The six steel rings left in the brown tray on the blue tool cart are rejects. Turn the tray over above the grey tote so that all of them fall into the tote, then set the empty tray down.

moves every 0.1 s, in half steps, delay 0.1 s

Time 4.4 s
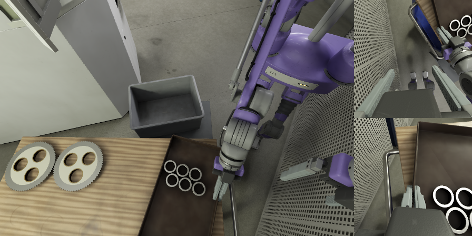C562 R519655256481578441405500531003e570554372 L558603259500600500416500554080e629558331

hold
R498486498498500491500
R496466499494500480500
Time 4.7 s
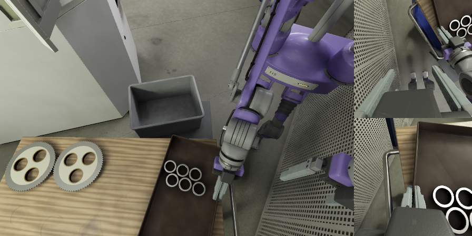C562 R519655256481578441405500531004e570554372 L558603259500600500416500554080e629558331

R491446502492500472500
R487436505489500465500
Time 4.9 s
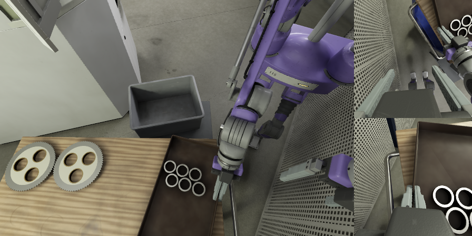C562 R519652256485578440405506531004e570553373 L558603259500600500416500554080e629558331

R482432506489500463500
R478432508489500463500
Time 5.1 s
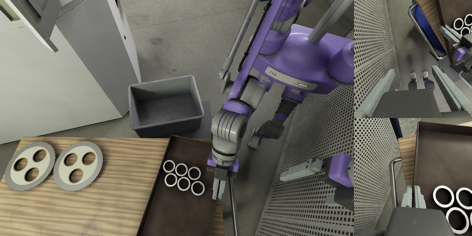C562 R518646257495577437407519531004e568552375 L558603259500600500416500554080e629558331

R474436509489500465500
R469438510487502465500
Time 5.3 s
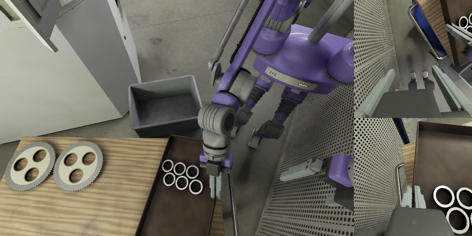C562 R516639257505575434410533529004e566552377 L558603259500600500416500554080e629558331

R465440511487502463500
R461442512487500463500
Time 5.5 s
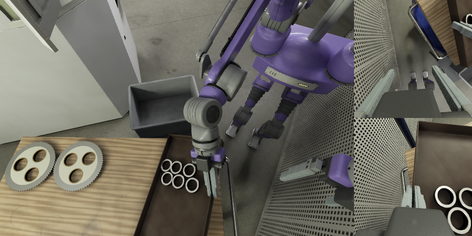C562 R513632258515570431415545528004e563552378 L558603259500600500416500554080e629558331

R458444514487500463500
R456448515487502465500
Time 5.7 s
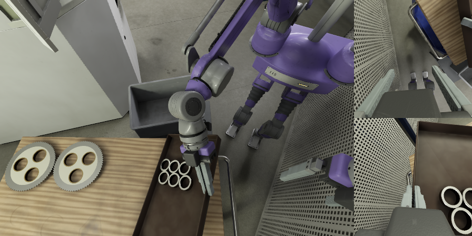C562 R509626259524565428422557525004e560554379 L558603259500600500416500554080e629558331

R452452516487502465500
R449454518487502465500
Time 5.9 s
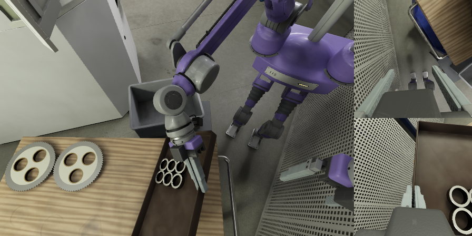C562 R504621261532558425431568523004e555557379 L558603259500600500416500554080e629558331

R445454519487502463500
R445450519487502465500
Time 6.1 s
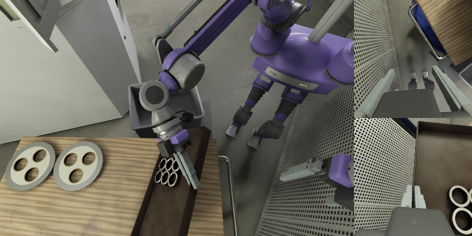C562 R499616263539550423440578520004e550562379 L558603259500600500416500554080e629558331

R450446516490502469500
R460444514492502480500
